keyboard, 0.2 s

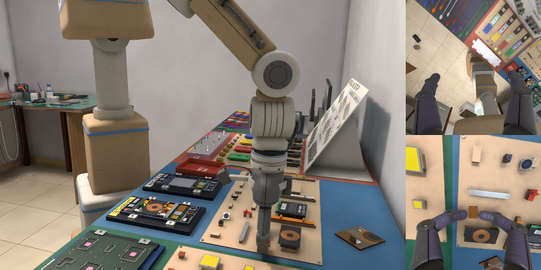R 111 341 516, 0 100 0, 24 0 97, 20, tips 0 -19 130, 0 18 131. L 29 -142 1275, 0 100 0, 42 0 -91, 126, tips 0 75 146, 0 -74 147. Base. Camera 1145, 0 26 97, 100 0 0

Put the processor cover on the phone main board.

R> d1 f1
